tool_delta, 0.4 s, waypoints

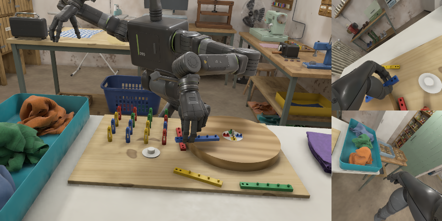R -428 237 1243, 0 100 0, -62 0 -79, 96, tips 15 -12 123, 21 106 124, 4 106 125, -13 107 122, -28 104 102. L 82 423 727, 0 100 -1, -21 1 98, 13, tips 15 -32 124, 23 -60 126, 6 -60 125, -10 -40 58, -21 -40 53. Base. Camera 510, 2 42 91, 100 -4 0

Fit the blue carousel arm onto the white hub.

R500500500500500500500 L380525480499500517489t501483495i499509497m500509496r500500500l500499498 B500500500
